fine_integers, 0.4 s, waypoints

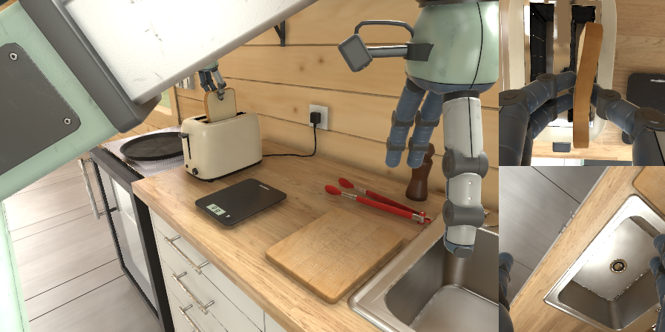R 479 -458 313, 0 0 -100, 77 64 0, 126, tips 0 -75 146, 12 74 147, -12 74 147. L 759 290 268, 28 0 -96, 0 -100 0, 6, tips 0 11 145, 12 -12 147, -12 -13 147. Camera 200 -555 451, 57 72 -40, 77 -64 -6
47936,-45826,31347,-13364,-28415,-38,12610,0,-7489,14558,1152,7364,14674,-1152,7364,14673,75942,29026,26764,31084,47,4504,603,0,1065,14490,1152,-1222,14669,-1151,-1273,14669

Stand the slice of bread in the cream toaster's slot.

47930,-45873,31330,-13263,-28470,23,12610,0,-7487,14559,1152,7361,14675,-1151,7361,14675,76461,29007,22578,31205,43,3657,610,0,1059,14549,1152,-1234,14622,-1151,-1295,14624
